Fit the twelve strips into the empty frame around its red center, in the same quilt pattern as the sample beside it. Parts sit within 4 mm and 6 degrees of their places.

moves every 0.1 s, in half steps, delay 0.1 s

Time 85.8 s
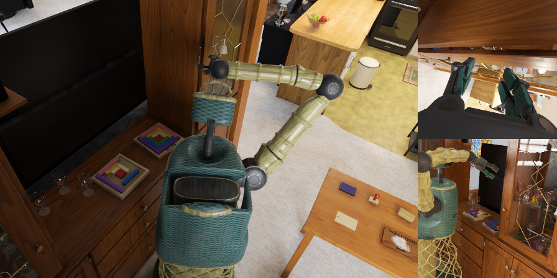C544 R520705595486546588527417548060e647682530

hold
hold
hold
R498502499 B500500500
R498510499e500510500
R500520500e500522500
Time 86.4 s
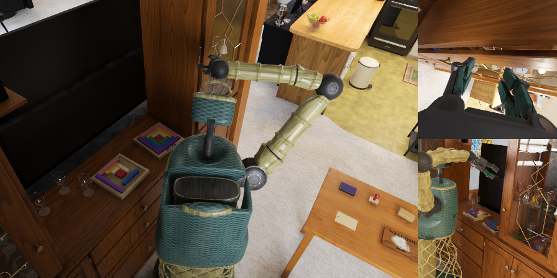C544 R520705595486546588527417548060e647681530

R499530502e500532500
R499538502e500538500
R498546499e500542500
R498552499e502544501
R500550500e502544501
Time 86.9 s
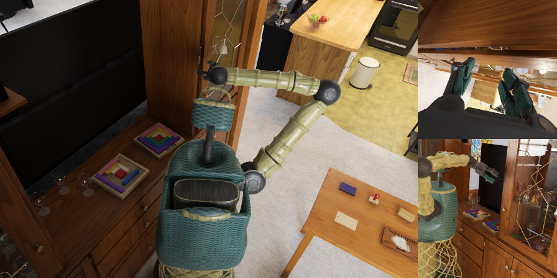C544 R520715595486546588527417548060e647690530

R500544500e500542500
R500540500e500540500
R498538499e500538500
R498536499e500538500
R500538500e500540500
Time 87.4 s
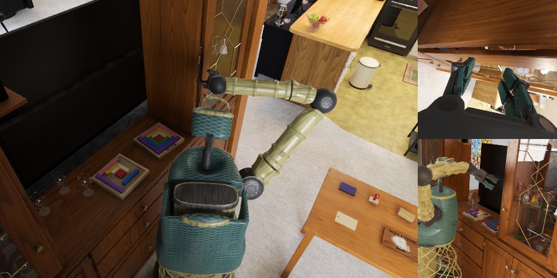C544 R520727595486546588527417548060e647702530

R500538500e500540500
R498540499e500540500
R498542499e500540500
R499538502e500540500
R499538502e500540500
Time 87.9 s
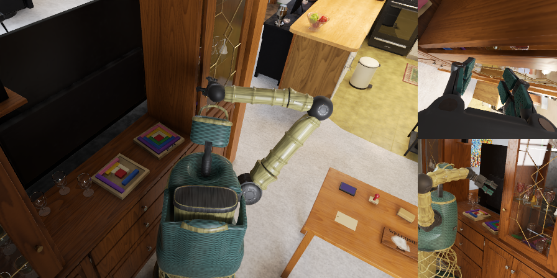C544 R520738595486546588527417548060e647713530

R498538499e500540500
R498540499e500540500
R500540500e500540500
R500538500e501540498
R500540500e500540500
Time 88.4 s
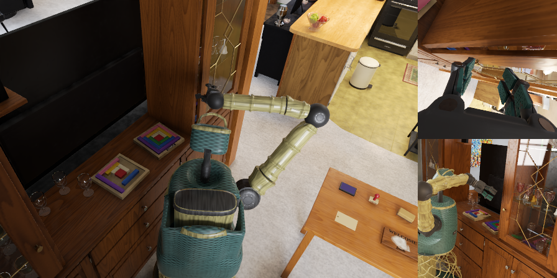C544 R520749595486546588527417548060e647724530

R498540499e500540500
R498532499e498540499
R498520499e500534497
R500510500
hold
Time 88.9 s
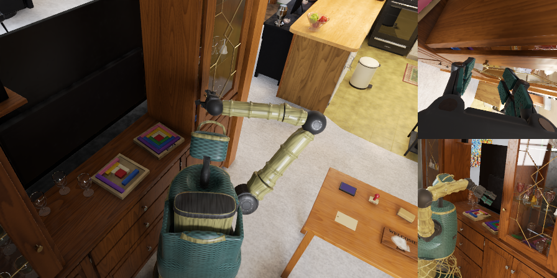C544 R520758595486546588527417548060e647734530

hold
hold
hold
R505514521500502500490
R511530543
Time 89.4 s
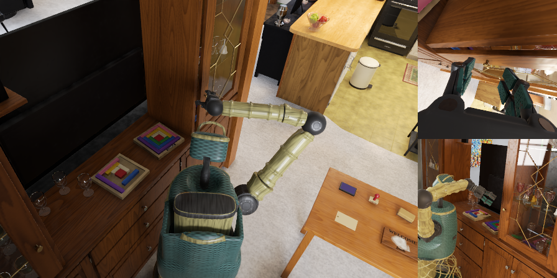C544 R520759596486546588527417548060e647735530

R515544563500504500500e506522532
R518546570500504500500e504526538
R513540564e502522534
R506530549500502500500e499514529
R500524540e494510525
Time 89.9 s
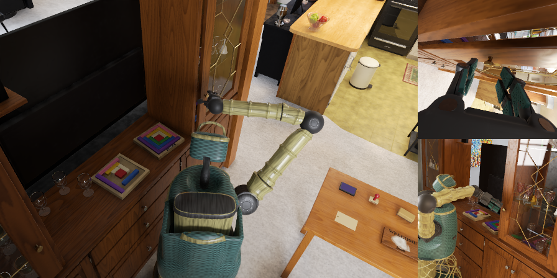C544 R524770613489547588529417548050e648740538

R496522536e493510522
R496518529
R497510520
R497504510
hold
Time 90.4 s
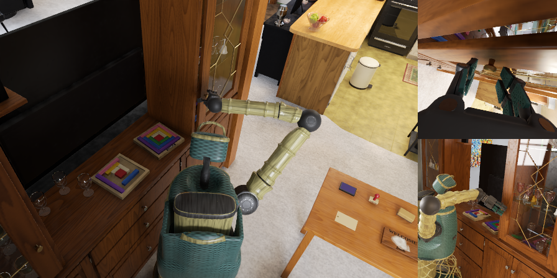C544 R524774621489546588529417548050e647742543

hold
R501500498500500500469
hold
hold
hold
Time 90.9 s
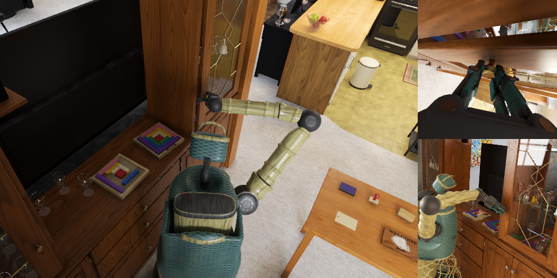C544 R524774621489546588529417547023e647742543

hold
R506500495500498500500
R514500491500496500500
R521500488500496500500
R528500486501494498500
R543500479501492498500e557536477
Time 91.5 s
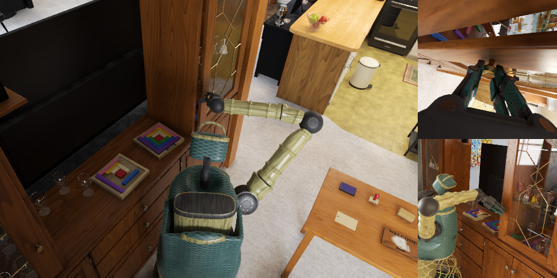C544 R527774620487546588528417548023e650744541

R560500472498488499500e576552467
R575500468498486499500e589564453
R581500470500484500500e595576445
R582500473500484500500e590582445
R583500474498484499500e583586444
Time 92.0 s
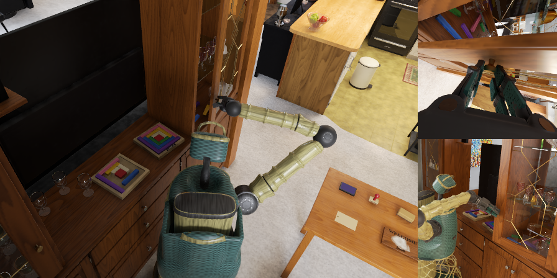C544 R544774613476547585520417551023e672760531

R585500478498486499500e576590444
R586500481500486500500
R585500486501484498500
R584500487500484497500
R584500490500486497500
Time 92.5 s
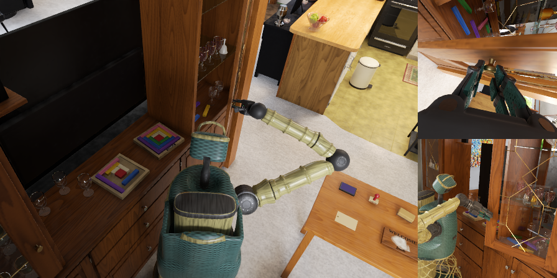C544 R568774607463547580510417554023e692785515

R585500493500486500500
R587500497500484500500
R587500499500484497500
R586500504500484497506
R585500506500484497500
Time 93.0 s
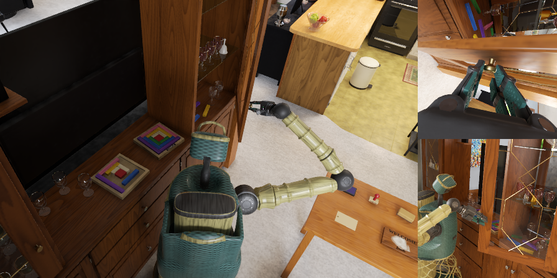C544 R592774606450548572500417555023e702807502

R587500509500484497500
R585500513498484499500
R585500515500484500500
R585500520501486498500
R585500523500486497500
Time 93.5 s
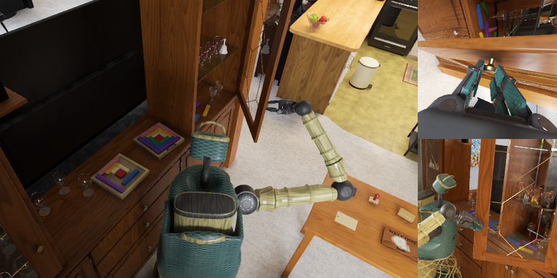C544 R615774610439548563490417554023e705819495

R584500524500484497500
R583500529500484497500
R581500532500484497500
R581500535500484497500
R580500539500484497500
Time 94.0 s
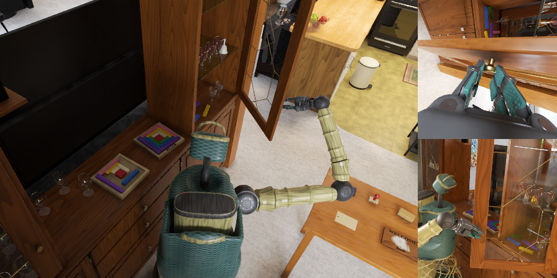C544 R638774618430549553480417551023e704819496

R578500542500484497500
R577500544501484498500e490474540
R576500548501484498500e487470552
R574500552500486497500
R570500554500486497500
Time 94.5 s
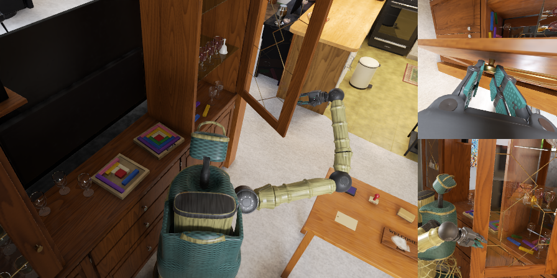C544 R660774630423549540471416546023e702811507

R565500553500486497500
R555500547501488498500
R543500536500492500500
R523500519498496499500
hold
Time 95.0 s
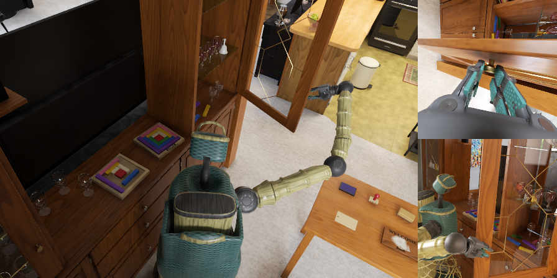C544 R676774643419550530464416541023e695801523

hold
hold
R504498498498500499522
R508496496
R523486489
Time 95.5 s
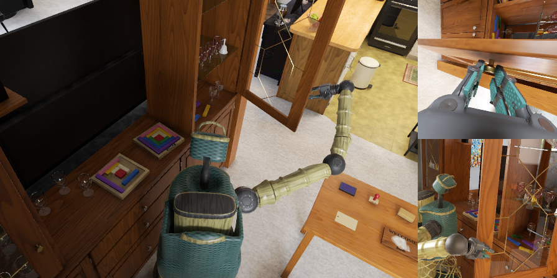C544 R676774644419550530464416541023e695800524

R535474486
R539468484498500499500
R536466482495502496540
R520474480488510496540
R500482480478518496540
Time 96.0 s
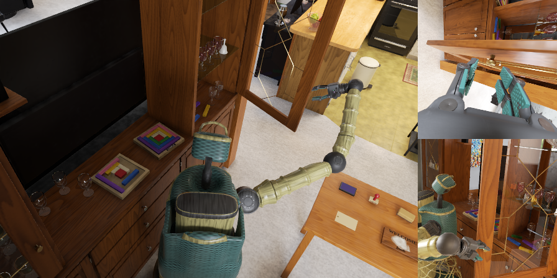C544 R688768640419551530464417543057e693796526

R486490482472522497531
R477494483472522497500
R475500484472524497500
R473500485472524497500
R478500486473526500500
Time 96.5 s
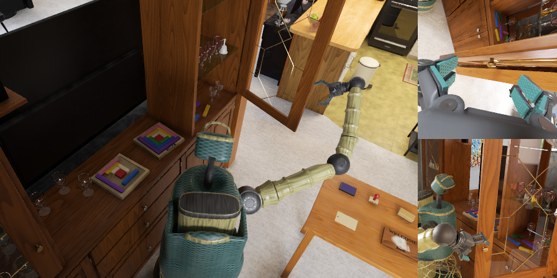C544 R687767636426559532474431568112e694793520

R479504487473526500500
R483504485474526498500
R488502486476526499500
R491502486476528499500e507512490
R493502485476528499500
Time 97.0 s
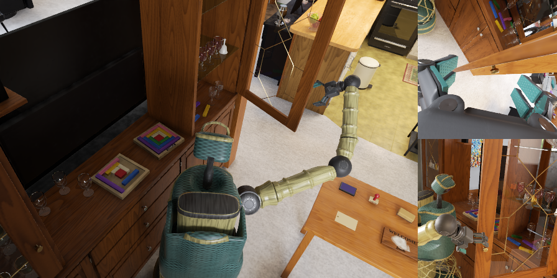C544 R682767632434568533493451587112e695792516

R496504485477528501500
R499502484477528501500
R499502484479530502500
R496502485479530502500
R497502483480530500500
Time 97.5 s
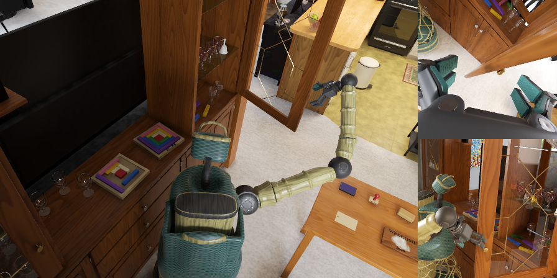C544 R679766628443575534519472594112e696793512

R496500482480532500500
R495502484482532501500
R493500485484532501500
R492498484484532501500
R489500485484532501500
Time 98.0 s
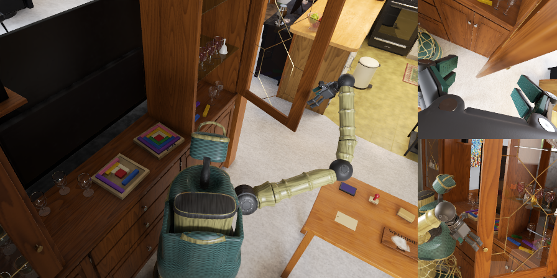C544 R678767624453581536548489587112e697793508

R488500486486534502500
R488500489488534503500
R487498491488534503500
R485500494488534503500
R484500495490534503500
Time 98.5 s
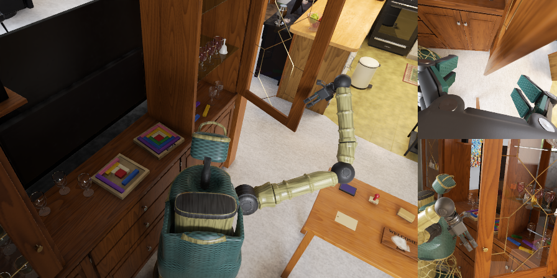C544 R676767620462585538573502568112e697793505

R484500495492534504500e504514501
R484500498492536504500e505520506
R482502501491536506500e503514502
R480500497491536506500
R479498495492534504500
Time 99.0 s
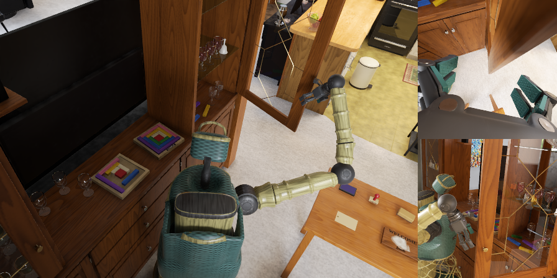C544 R672768620472587541592511539112e698795505

R476496495492534504500
R473498493490536503500
R473496490489536502500
R471494489489534502500
R468494489492534501500
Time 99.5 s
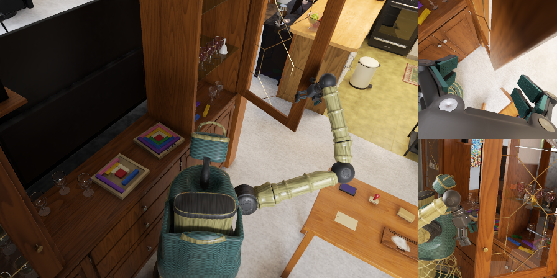C544 R665767618484590541599516504112e697791504

R467492488492536501500
R469492485490534500500
R471494486491530498500
R480496493496518499500
R492498497
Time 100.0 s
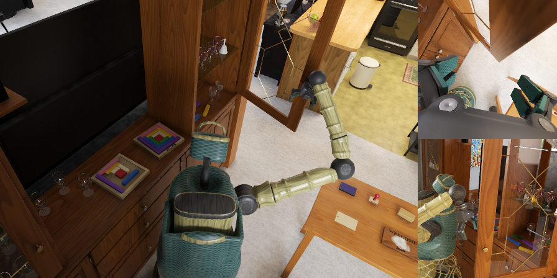C544 R657766615496593536595515471112e694784505

R498500499500500500500
hold
B500500501
B500500508
B500500520
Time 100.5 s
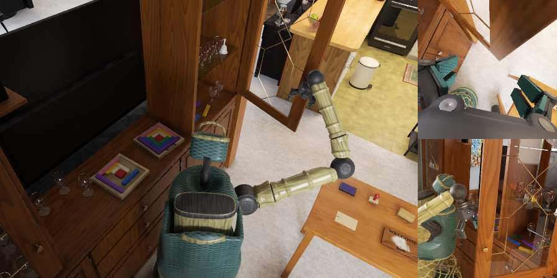C544 R656766614497593536594515469112e694784505

R498500503 B500500534
R495500504 B500500547
R493498502 B500500558
R492498501 B500500565
B500500570
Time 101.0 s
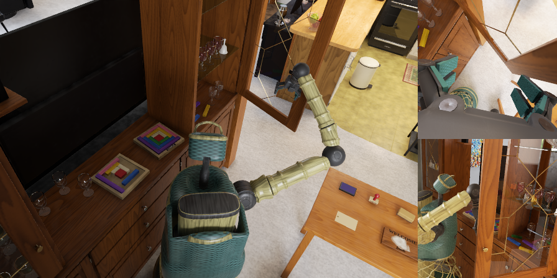C544 R634766633491593535597516483112e686783529

B500500572
B500500571
B500500566
B500500558
B500500548
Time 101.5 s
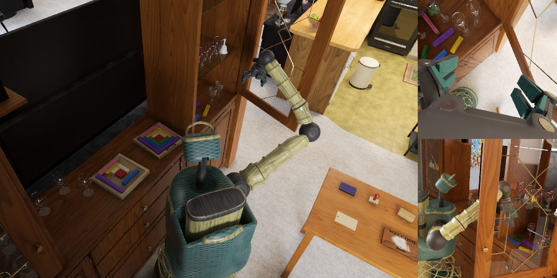C544 R585766657483593532598515509112e664783571

B500500537
R501498498 B500500523
R504498498
R505498496
hold
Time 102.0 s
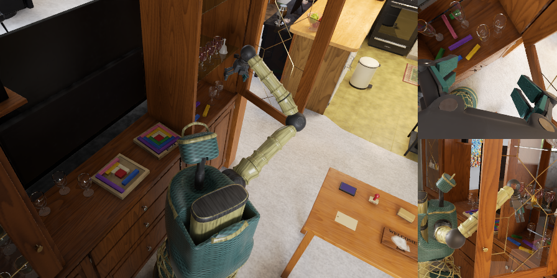C544 R562766663479593529597515521112e650783587

R498500499
hold
hold
R497504500500500500460
R485526507499502502460
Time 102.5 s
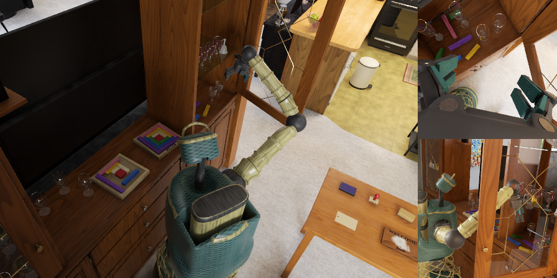C544 R563766663479593530597515521112e651784587

R472550514496506505460
R462572522494508505460
R453586523492510504463
R450590521490512503500
R453590517488512499500e486512522
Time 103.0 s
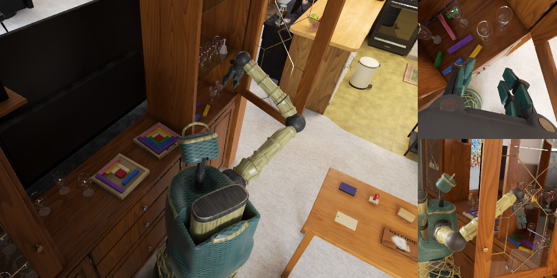C544 R555781667478594527597519514048e650787589

R457592511486514495500
R460596508485516494500
R465596507486514495500
R468598506488514499500
R464596508488514499500e483512523
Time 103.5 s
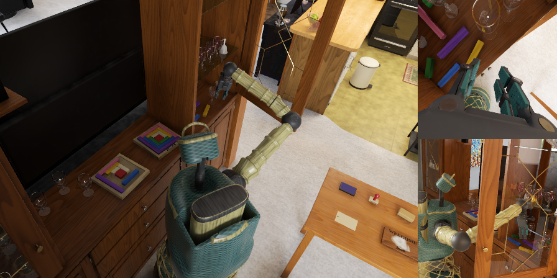C544 R544808670485597517599516498042e646788595

R457590511488514496500e472504529
R443580517487516491500
R433562523485518487500
R435540521485516484500
R448522517488512486500
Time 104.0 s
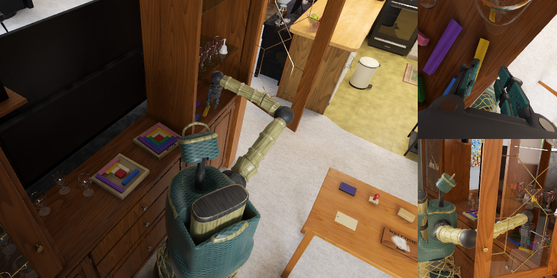C544 R530831675493600506598508482042e633784604

R474506508495506494500
R492500501
hold
R498498499500500500500
R498502499
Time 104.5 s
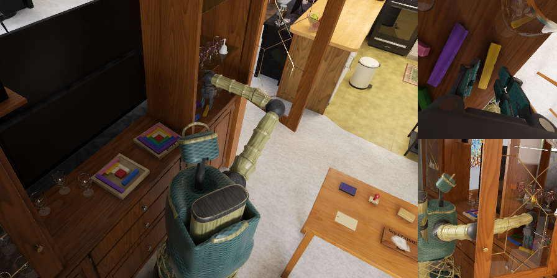C544 R524834677500600500597500476042e622779609

R501518498
R506534499e509518504
R504536498e508520506
R501528498
R498512499
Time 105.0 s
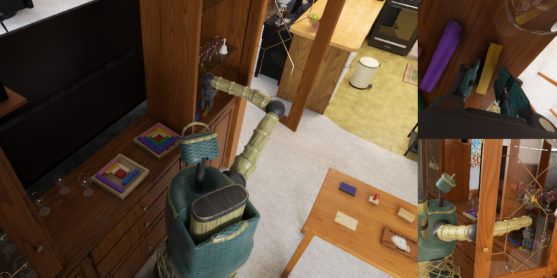C544 R524840677500600500597500476042e623781610

hold
hold
R498500499501500498475
hold
R498498499500500500500
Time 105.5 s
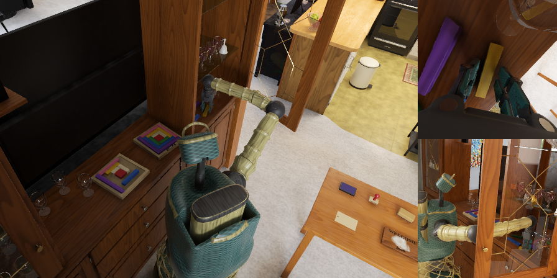C544 R524842677501600500597500476037e623782610

hold
hold
hold
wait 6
R498474499
R502452494
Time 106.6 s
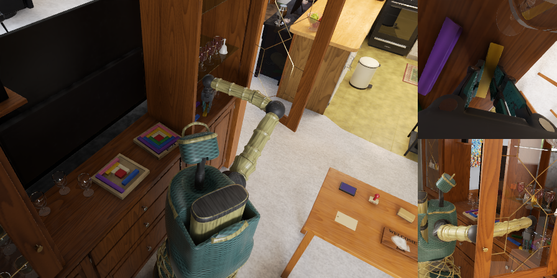C544 R524841677500600500597500476023e623782610

R507452473500494500500
R518466449500486500500e538508478
R527482423500480500500e555522473
R528496404498476499500e562528469
R524500393498474499500e560530469
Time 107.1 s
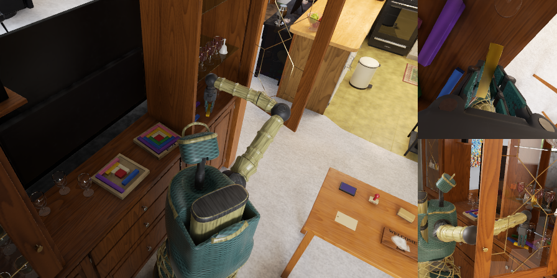C544 R529832664500600501599500487023e630782605

R519502393498476499500e554530470
R513502391497476500500e545526473
R506498390497476500500e534520478
R493494391498478499500e522508484
R483492391497478498500e510498490
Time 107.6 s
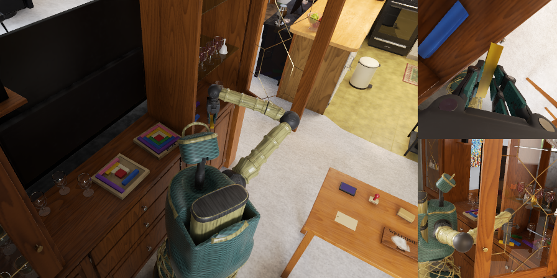C544 R532832634500600501599500511023e644789597

R471490394496478499500e496484495
R461486397497480500500e486472499
R451484402497480500500
R441486407497480500500
R432486413497482500500
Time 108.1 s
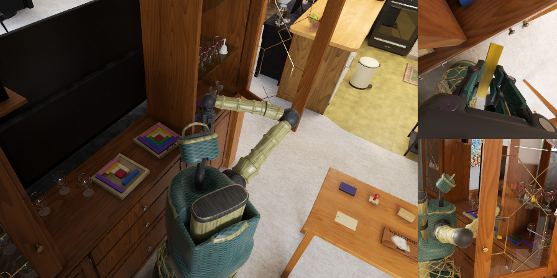C544 R522829607500600501595500530023e642783595

R426486418497482500500e433432513
R421488422497482500500e424432516
R417490427497484500500e416430513
R413490429499484502500e408430510
R412490431499484502500e405434507
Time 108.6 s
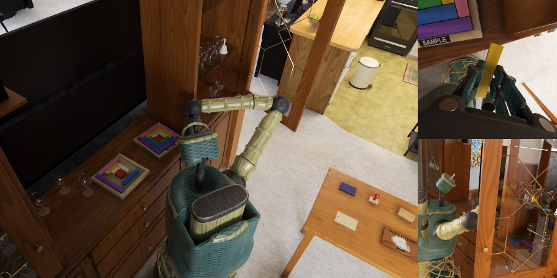C544 R502825585501600500589499545023e623763598

R412492431496486502500e399438505
R411494432496486502500e396444503
R410494434499486502500e391448500
R407496434499486502500e389454496
R406496436499486502500e386458493
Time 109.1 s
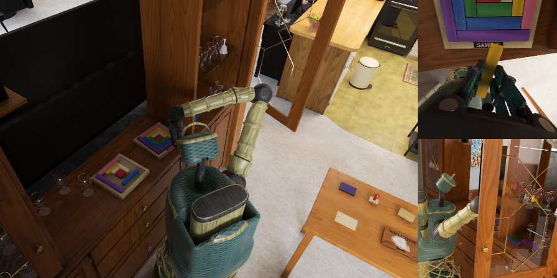C544 R478823567501600500582500557023e594746599

R406496439499486502500e387466492
R405498440499486502500e387472489
R404498442499486502500e386478486
R401498445499486502500e386482486
R400500447499484502500e387488484
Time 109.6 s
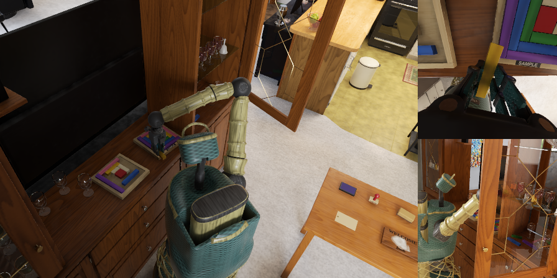C544 R452822551501600500574499568023e563737595

R398500453499482502500e387496484
R396500456499482502500e389504483
R394504462499480502500e389510483
R393508466500478503500e393518484
R405516475500480503500e403522486
